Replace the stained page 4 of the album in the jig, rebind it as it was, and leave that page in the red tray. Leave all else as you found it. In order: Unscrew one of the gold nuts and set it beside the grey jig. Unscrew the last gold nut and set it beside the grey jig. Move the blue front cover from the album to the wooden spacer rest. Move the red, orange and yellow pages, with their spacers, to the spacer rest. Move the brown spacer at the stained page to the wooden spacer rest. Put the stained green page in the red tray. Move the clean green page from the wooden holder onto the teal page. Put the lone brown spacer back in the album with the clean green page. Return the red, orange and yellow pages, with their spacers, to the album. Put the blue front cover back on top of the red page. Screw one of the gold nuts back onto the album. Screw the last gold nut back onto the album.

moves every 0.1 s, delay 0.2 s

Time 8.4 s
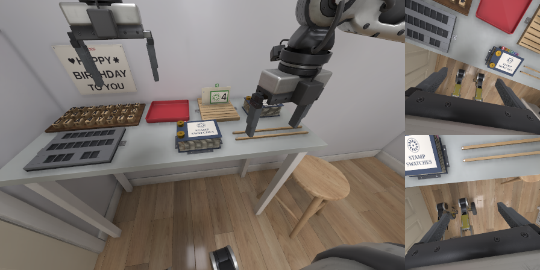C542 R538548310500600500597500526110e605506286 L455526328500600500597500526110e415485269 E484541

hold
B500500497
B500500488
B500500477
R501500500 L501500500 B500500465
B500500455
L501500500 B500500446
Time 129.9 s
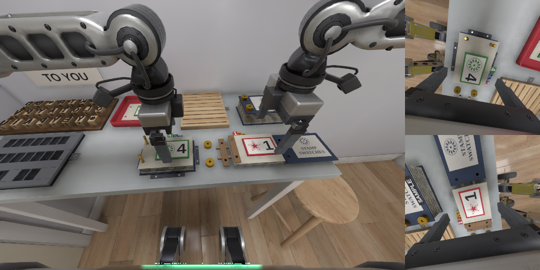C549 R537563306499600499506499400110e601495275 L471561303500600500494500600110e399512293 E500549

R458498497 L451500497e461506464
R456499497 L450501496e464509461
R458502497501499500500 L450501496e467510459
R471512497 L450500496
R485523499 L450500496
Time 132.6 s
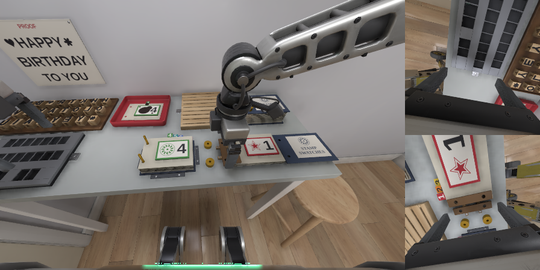C549 R512577305500600499506499400110e577495292 L395561298500600500494500600110e365526236 E500549

R500505500
hold
hold
R500500500500500500482
hold
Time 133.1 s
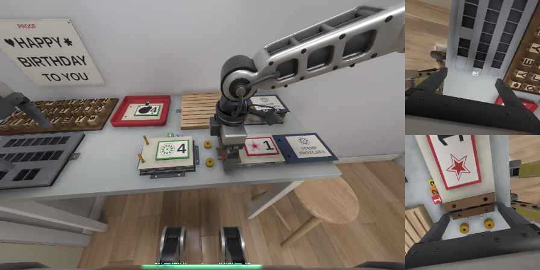C549 R512581305500600499506499400110e577496293 L395561298500600500494500600110e365526236 E500549

hold
hold
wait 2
R500489500
R499479500
R492474499
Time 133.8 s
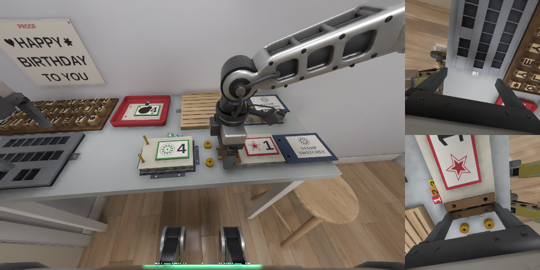C549 R512579305500600499506499400096e577496293 L395561298500600500494500600110e365526235 E500549

R483474499
R469480498e472488503
R458487497
R454490497501499500500
R453490497501500500500
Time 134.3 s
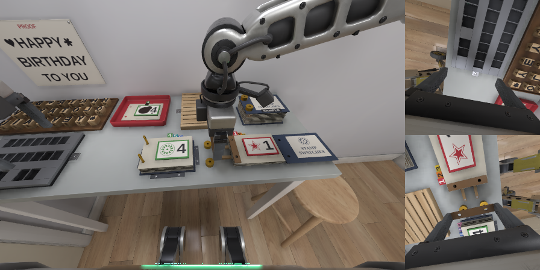C549 R499567304500600499506499400096e567490293 L395561298500600500494500600110e365526236 E500549

R453490497
R453490497
R453490496
R454491496e457501494
R457492497
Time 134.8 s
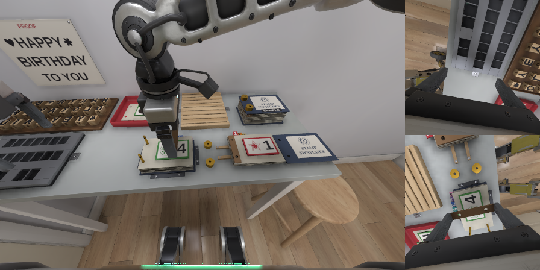C549 R471561303501600500506500400096e543490295 L395561298500600500494500600110e365526236 E500549

R462493498
R476500499
R489507499501499500500
R497507500
hold
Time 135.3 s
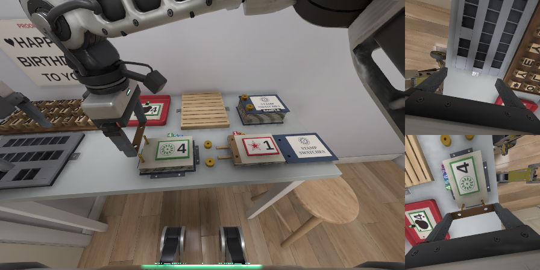C549 R457560302501600500506500400096e527492292 L395561298500600500494500600110e365526236 E500549

hold
R500500500
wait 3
R500506500499500500500
R500512500499501501500
R500513500
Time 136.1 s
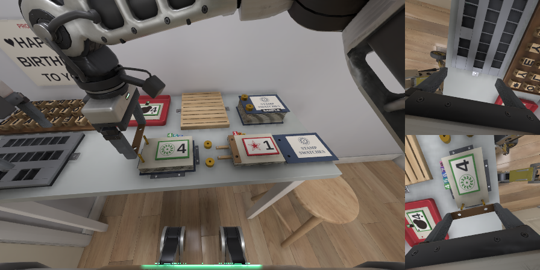C549 R457561302501600501507500400096e527493293 L395561298500600500494500600110e365526236 E500549

R500511500
R500511500
R500512500
R500514500
R500516499
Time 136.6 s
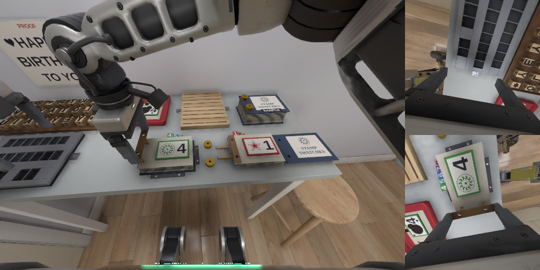C549 R457569302500600500506500400096e527496294 L395561298500600500494500600110e365526236 E500549

R500517500
R500516500500500500514 L500501501
R500505500500500500500
hold
hold
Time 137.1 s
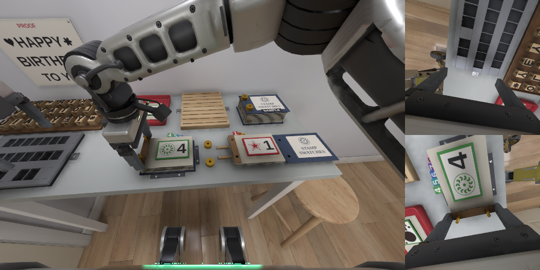C549 R457575302500600500506500400110e526499295 L395561298500600500494500600110e365526236 E500549

hold
hold
R500486500
R502472500
R510468501
R520472501
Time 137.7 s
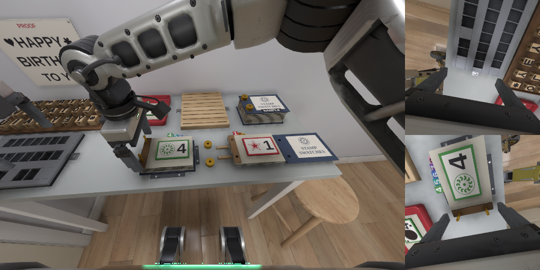C549 R458567302500600500506500400110e527496294 L395561298500600500494500600110e365525236 E500549

R534483503e533483501
R545494503
R551500503
R551501504
R551500504
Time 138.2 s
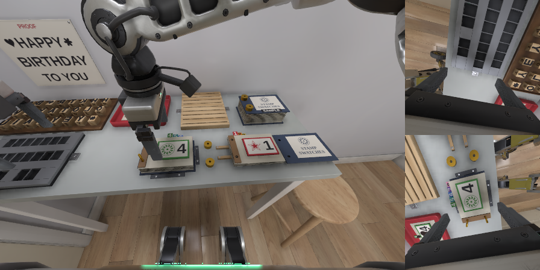C549 R479561303499600500506500400110e547489295 L395561298500600500494500600110e365526236 E500549

R551500504
R551500504e547498490
R551500503e546499486
R551500503e546503484
R551500504e546506482
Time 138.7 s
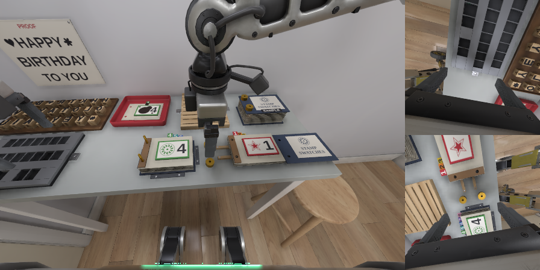C549 R508561304499600500506500400110e573488290 L395561298500600500494500600110e365525236 E500549

R551500504
R549501504
R543507503
R533513502
R518518501
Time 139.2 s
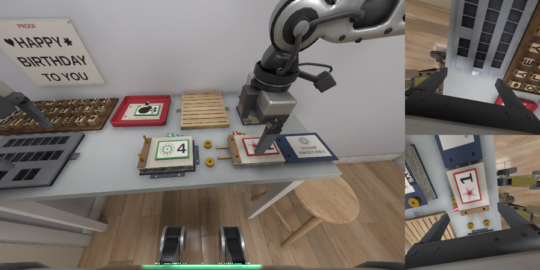C549 R531562306499600500506500400110e597494279 L395561298500600500494500600110e365525236 E500549

R505518501
R500511500e498499502
Re498497500
R500500500
hold
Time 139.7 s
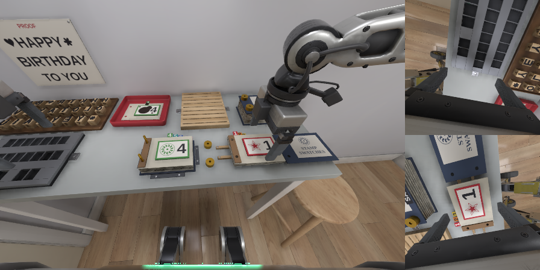C549 R536569306500600500506500400110e600497278 L395561298500600500494500600110e365525236 E500549

hold
R500508500501501500500
R500517500
R500518500
R500515500
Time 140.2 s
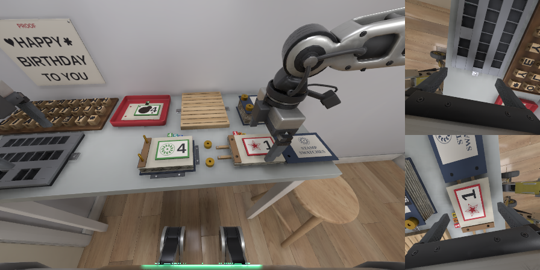C549 R536573306500600500505500400110e600498279 L395561298500600500494500600110e365525236 E500549

R500513500
R500511500
R500510500
R500509500
hold
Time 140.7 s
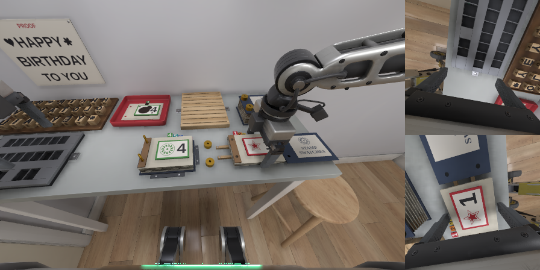C549 R536580306500600500505500400110e600501281 L395561298500600500494500600110e365525236 E500549

hold
R500500500
R500500500500500500485
hold
hold
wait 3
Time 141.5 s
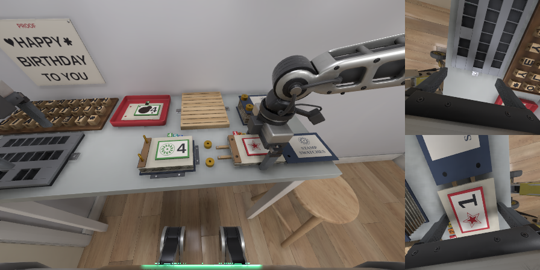C549 R536581306500600500505500400105e600502281 L395561298500600500494500600110e365525236 E500549

hold
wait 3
R500491500
R499480500
R497473500e497487495
R492471500e493484497
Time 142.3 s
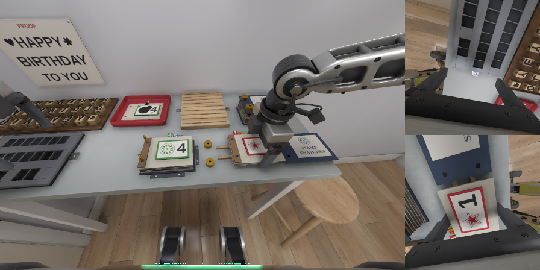C549 R536578306500600500505500400100e600500280 L395561298500600500494500600110e365525236 E500549

R477478499
R464488497
R457494497
R455495497500500500500
R454495497e458490517
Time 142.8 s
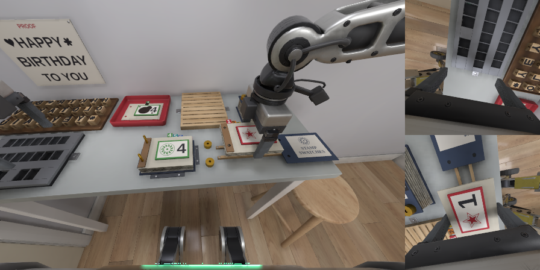C549 R524567305500600500505500400100e588493285 L395561298500600500494500600110e365525236 E500549

R454494497e457491514
R455494497e458494512
R455495497e459497510
R455495497e458498507
R456495497e459500505
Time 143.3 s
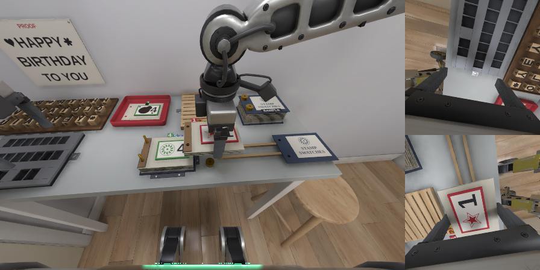C549 R497564304501600500505500400100e565489293 L395561298500600500494500600110e365525236 E500549

R460499497e462502503
R465503497
R473504498
R481503499
R490501500
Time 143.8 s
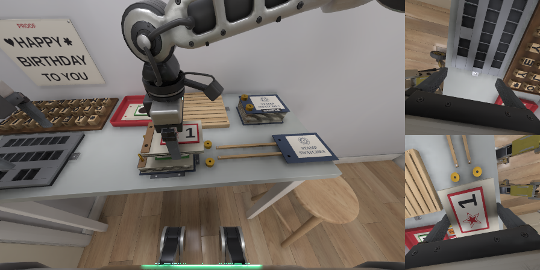C549 R476564303501600500505500400100e545491295 L395561298500600500494500600110e365525236 E500549

hold
hold
hold
R500500500
hold
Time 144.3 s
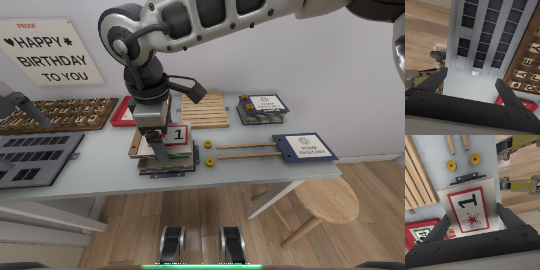C549 R474565303500600500505500400100e543491296 L395561298500600500494500600110e365525236 E500549

hold
R500502500499499500500
R500505500
R500507500
R500508499
R500509499
R500511500
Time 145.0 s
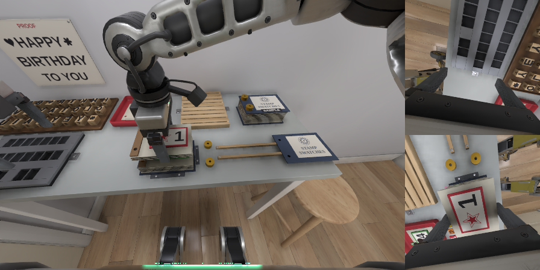C549 R474567303500600499506499400100e543493296 L395561298500600500494500600110e365525236 E500549

R500511500
R500511500
R500510500
R500508500500500500510
R500505500
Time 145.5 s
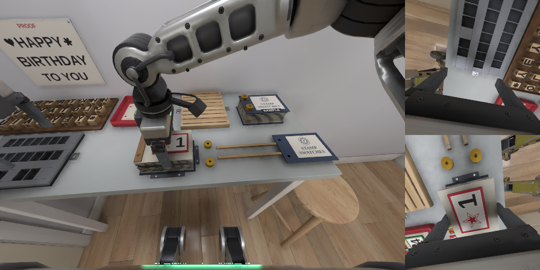C549 R474573303500600500506500400100e542495297 L395561298500600500494500600110e365525236 E500549

L500500500
hold
R501500500
hold
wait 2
R500486500
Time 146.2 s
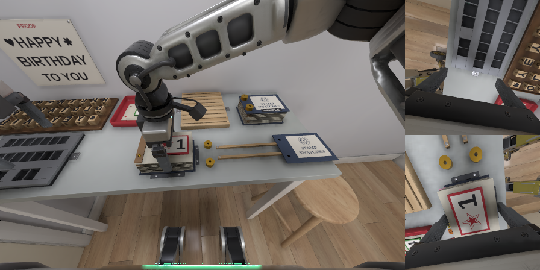C549 R474575303500600499506499400110e542496298 L395561298500600500494500600110e365525236 E500549

R501472500
R510468501
R521473502
R535484503e535488495
R545495503e544492494
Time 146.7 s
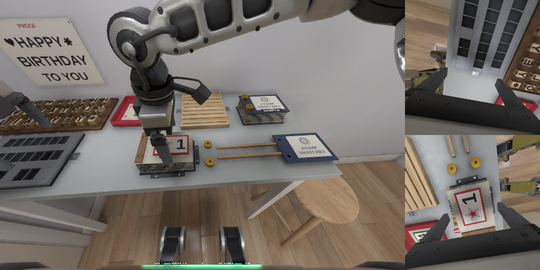C549 R478563303500600500506500400110e548491296 L395561298500600500494500600110e365525236 E500549

R550500503e548497493
R551500504e549500491
R551500504e549502488
R551500503e548504485
R551500503e547506482
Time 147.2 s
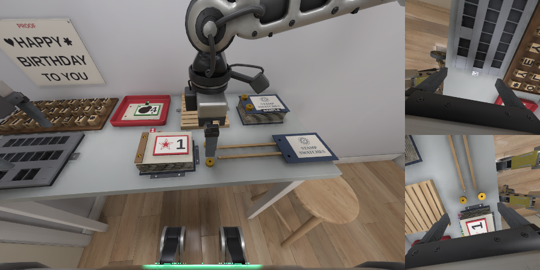C549 R505561305500600500506500400110e574489290 L395561298500600500494500600110e365525236 E500549

R551500504e545508479
R551501504e543511476
R551500504500501500500e541513473
R551500504e539514471
R551500503
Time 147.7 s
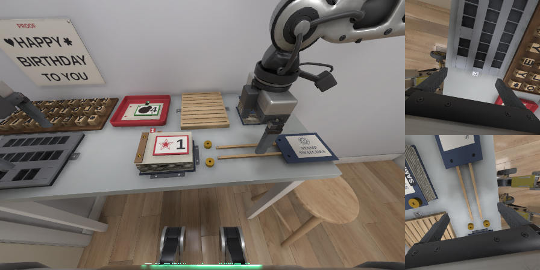C549 R533561306499600500506500400110e599494278 L395561298500600500494500600110e365525236 E500549

R550500504
R550500504
R551500504
R549502503
R537511503
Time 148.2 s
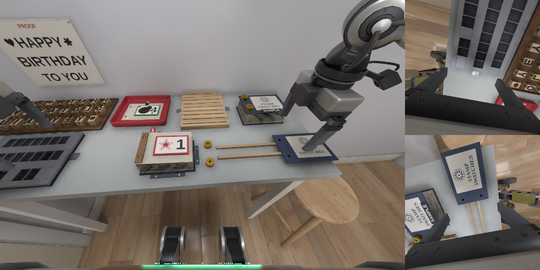C549 R561561308499600500505500400110e616506260 L395561298500600500494500600110e365526236 E500549

R524521502e507511488
R511524501
R503520501
R500512500
R500504500
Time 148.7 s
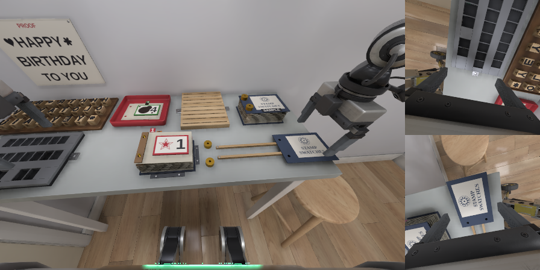C549 R573571308500600499505499400110e620512254 L395560298500600500494500600110e365525236 E500549

hold
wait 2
R499509500
R499517500
R500517500
R500514499
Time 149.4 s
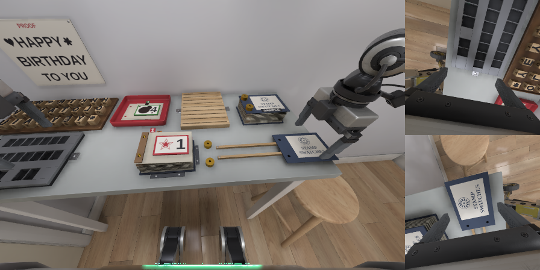C549 R573575308500600500505500400110e620513254 L395561298500600500494500600110e365525236 E500549

R500512500
R500510500e501506501
Re501505500
R500501500
hold
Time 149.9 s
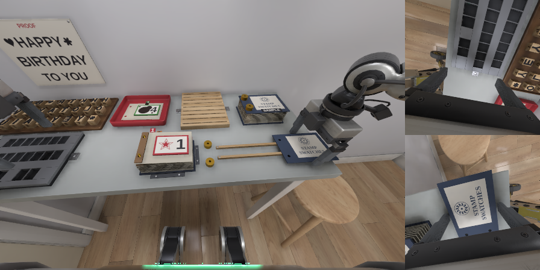C549 R573581308500600499505500400110e620516255 L395561298500600500494500600110e365526236 E500549

R500500500501500500490
hold
hold
hold
hold
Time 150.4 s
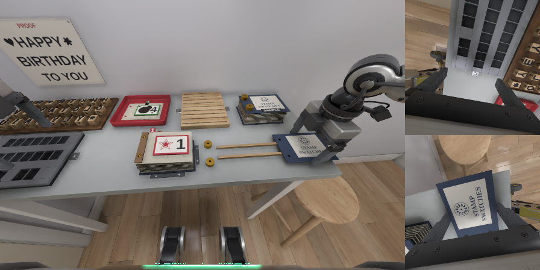C549 R573581308500600501505501400103e620516255 L395560298500600500494500600110e365525236 E500549

hold
R500490500
R500479500
R499469500
R498466500
R488472499
R475481498499500499500
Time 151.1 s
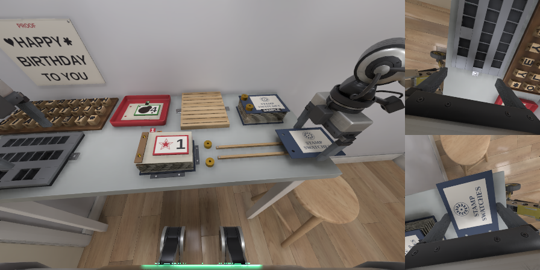C549 R572571308500600501505501400103e620513254 L395560298500600500494500600110e365525236 E500549

R464490498
R457497497e481481528
R453500497e478480529
R453499497e475482530
R453499496e472484530
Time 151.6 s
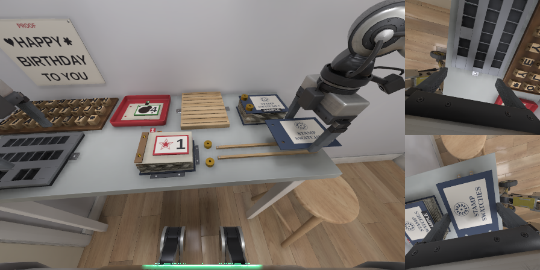C549 R553564307501600500505500400103e612504267 L395561298500600500494500600110e365525236 E500549

R453500496e469485529
R453500497e467486527
R453499497
R453498497
R454499497
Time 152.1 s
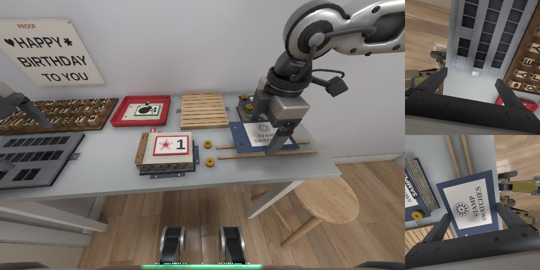C549 R529564306501600500505500400103e594496283 L395561298500600500494500600110e365526236 E500549

R454499497500499501500
R454499497e457494516
R453499497e456493513
R453499497e455497511
R454499497e456499508
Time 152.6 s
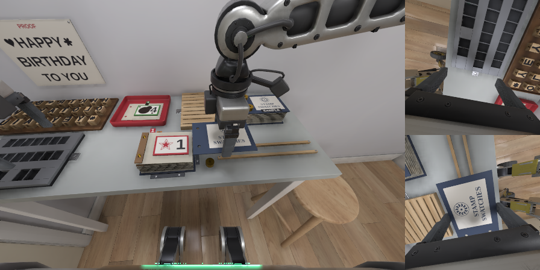C549 R501563304501600500506500400103e570492294 L395561298500600500494500600110e365525236 E500549

R455500497
R458502497
R463504497
R471504498
R479503499
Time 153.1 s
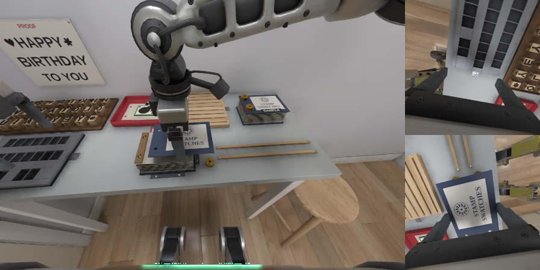C549 R479564303501600500506500400103e547493297 L395561298500600500494500600110e365525236 E500549

R489502500
hold
R500500500
hold
hold
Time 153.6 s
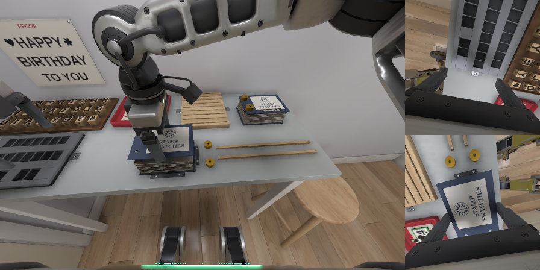C549 R472565303500600500506500400103e542495297 L395561298500600500494500600110e365525236 E500549

R500502500
R501505500
R501507500500501500500
R500506500
R500506500
R500507500
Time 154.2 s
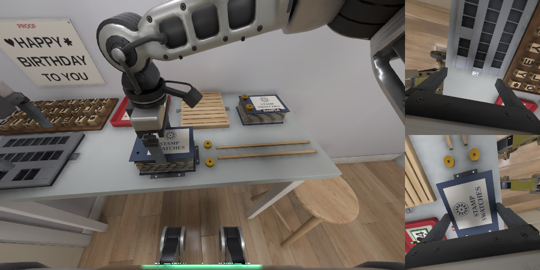C549 R472567303500600500505500400103e542496298 L395561298500600500494500600110e365525236 E500549

R500508500
R500507500500500500510
R500504500
R500502500
hold
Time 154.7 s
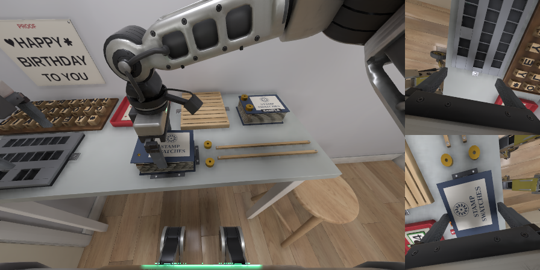C549 R472571303500600500505500400110e542497298 L395561298500600500494500600110e365526236 E500549

hold
hold
R497493500
R493487499
R483490498
R474497498
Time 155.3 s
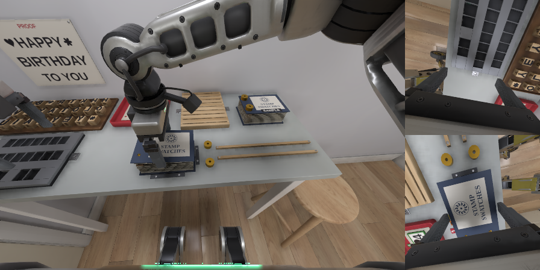C549 R470568303500600500505500400110e540496298 L395561298500600500494500600110e365525236 E500549

R469501498
R470501497
R479504498
R489509499
R497511500
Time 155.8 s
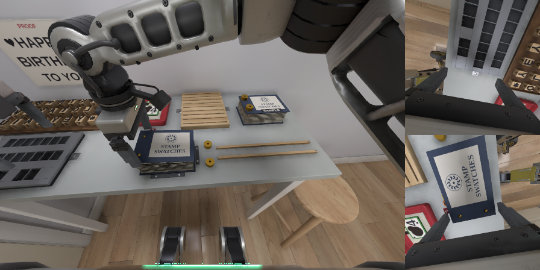C549 R456568302500600500505500400110e527499295 L395561298500600500494500600110e365526236 E500549

R500510500
R502506501
R503502501
R504500500
R504500500
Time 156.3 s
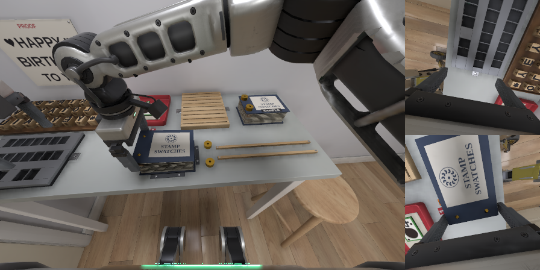C549 R456572302500600500505500400110e526501296 L395561298500600500494500600110e365525236 E500549

hold
R500500500
R498500500
R496499500
R497495499e496495497
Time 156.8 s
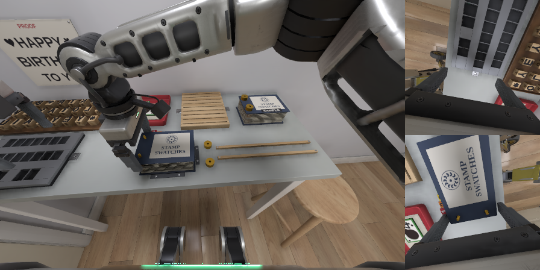C549 R457572302500600500505500400110e527501296 L395561298500600500494500600110e365525236 E500549

R498491499
R499489500
R499490500
hold
R500498500
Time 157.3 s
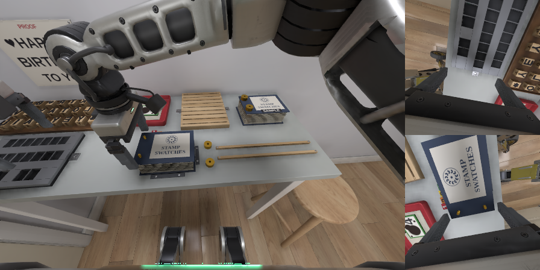C549 R455568301500600500505500400110e526499295 L395561298500600500494500600110e365526236 E500549

hold
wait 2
R502488501
R508477501 L502500500500500500495
R525481502 L515500500
R543491503 L531500500500500500489
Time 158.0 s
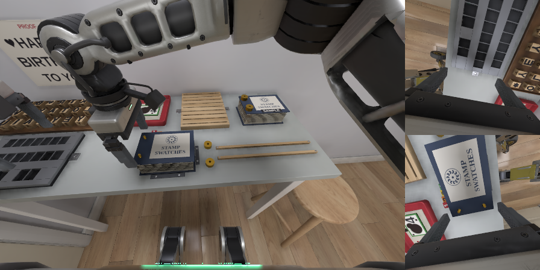C549 R456564302500600500505500400110e528496294 L395561298500600500494500600110e365525236 E500549

R551496504 L543499500
R552498504 L550500500499500500492
R552498504 L553500500e507491537
R553498504e550495495 L554500500500500500493e511487540
R553498504e549496491 L553499500
